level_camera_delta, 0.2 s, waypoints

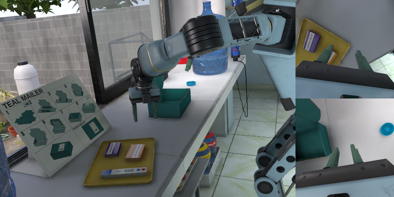R 186 362 1563, -32 94 11, 34 1 94, 34. L -57 417 1041, -7 99 8, 97 5 23, 68. Base. Camera 524, -4 31 95, 99 11 0

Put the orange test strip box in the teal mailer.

R500500500500500500500 L482503450495525497505 B500500500
